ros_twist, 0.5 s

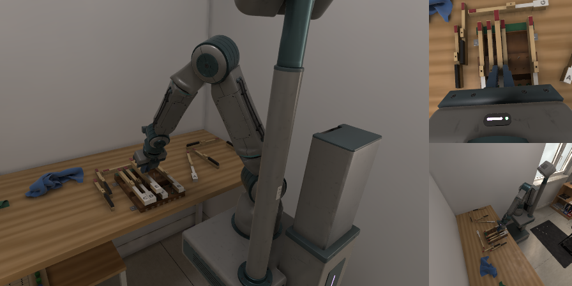R 495 182 107, 53 0 -85, 0 -100 0, 11. Base. Camera -376 561 649, 70 -58 -41, -62 -78 5

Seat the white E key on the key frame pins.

twist: {linear: {x: 0.001, y: -0.001, z: -0.035}, angular: {x: -0.01, y: 0.02, z: -0.02}}
gripper: {position: 0.000}
cmd_vel: {linear: {x: 0.000, y: 0.000}, angular: {z: 0.000}}
